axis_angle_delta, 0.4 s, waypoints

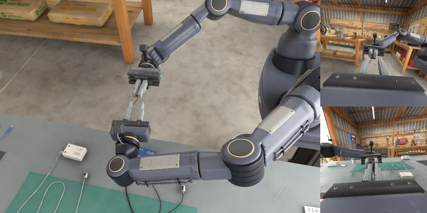R 600 253 153, -5 99 10, 100 5 0, 7. L 590 305 149, 13 -99 5, -99 -13 2, 26. Camera 342 827 783, 20 -63 -75, -97 -24 -6

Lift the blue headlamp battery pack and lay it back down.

right position: -0.1 0.0 0.0; rotation: 0.38 -0.67 -0.64 0.1; gripper: 0.0
left position: -2.9 3.1 -1.5; rotation: 0.40 0.37 0.84 25.1; gripper: 4.7
